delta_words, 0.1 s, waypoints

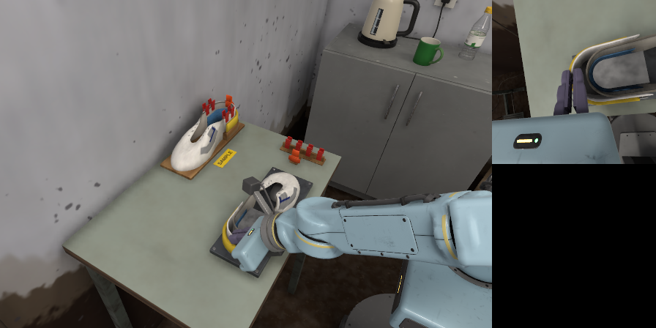R 11 549 397, -67 65 35, 52 7 85, 4. Camera 638, 3 67 74, 100 -5 0

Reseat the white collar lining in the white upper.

R right 0 tipaway 0 open 10
